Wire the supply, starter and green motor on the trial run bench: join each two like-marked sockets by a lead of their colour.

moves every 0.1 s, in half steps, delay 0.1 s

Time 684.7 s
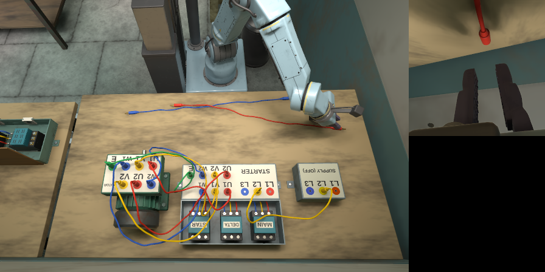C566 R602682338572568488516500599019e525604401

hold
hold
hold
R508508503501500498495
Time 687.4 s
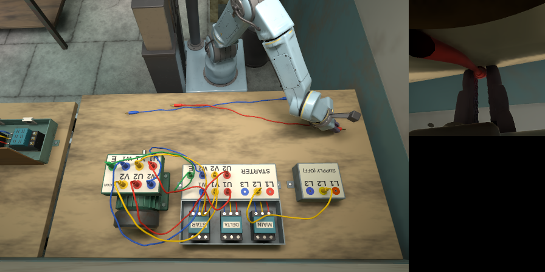C566 R606692339574567490514500599010e527608394

Re528498516
Re526498515
Re526500515
Re528500516
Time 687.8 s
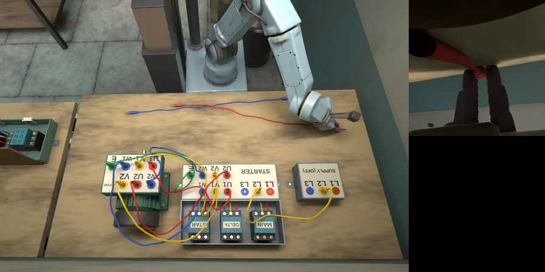C566 R606692339574567490514500599010e533607398

Re528500516
Re526502515
Re526502515
Re528502516
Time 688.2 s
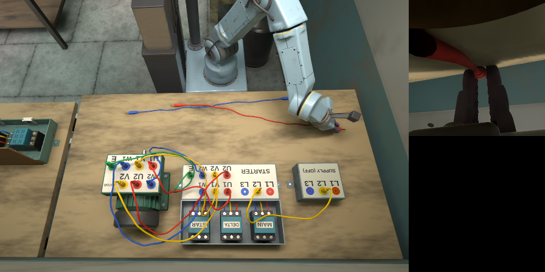C566 R606692339574567489514500599010e538607401

Re530504517
Re530504517
Re531506515
Re532506516
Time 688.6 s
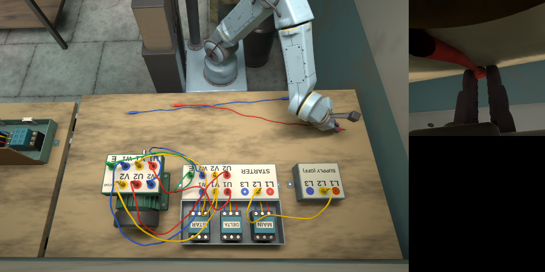C566 R606692339574567489514500599010e544608405

Re532508516
Re534508518
Re537510517
Re537512517
